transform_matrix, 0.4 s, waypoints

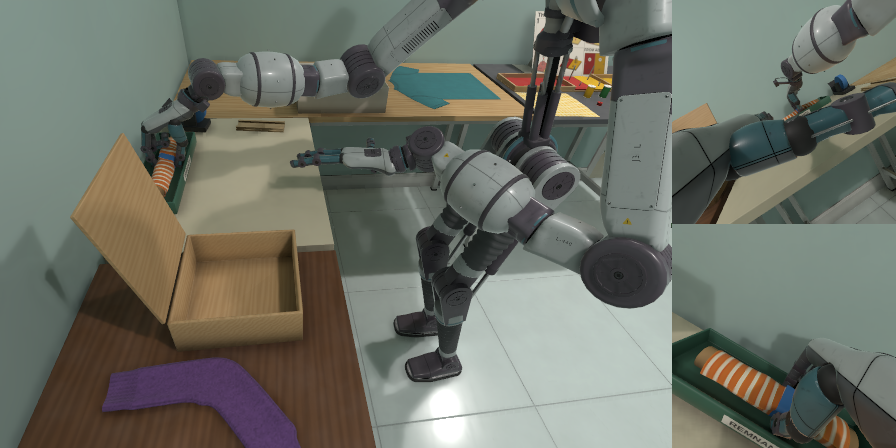R 883 -135 816, 9 10 -99, 99 7 10, 22, tips 21 28 154, 22 86 155, 9 56 79. L 426 17 819, 46 -11 -88, -88 7 -46, 119, tips 155 -9 50, 37 -177 119, 6 -190 125. Base. Camera 555 830 1384, -13 -76 -64, -99 12 6
right matrix: -0.080 0.992 0.093 0.883 0.992 0.070 0.104 -0.135 0.097 0.100 -0.990 0.816; gripper: 0.022; thumb: 0.021 0.028 0.154; index: 0.022 0.086 0.155; middle: 0.009 0.056 0.079
left matrix: -0.114 -0.883 0.456 0.426 -0.991 0.070 -0.113 0.017 0.068 -0.465 -0.883 0.819; gripper: 0.119; thumb: 0.155 -0.009 0.050; index: 0.037 -0.177 0.119; middle: 0.006 -0.190 0.125
base: 0.000 0.000 0.000

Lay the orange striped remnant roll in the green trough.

right matrix: -0.067 0.994 0.086 0.883 0.993 0.058 0.103 -0.135 0.098 0.093 -0.991 0.816; gripper: 0.029; thumb: 0.021 0.023 0.153; index: 0.021 0.092 0.155; middle: 0.009 0.053 0.092
left matrix: -0.106 -0.883 0.456 0.426 -0.992 0.062 -0.109 0.017 0.068 -0.464 -0.883 0.819; index: 0.038 -0.178 0.119
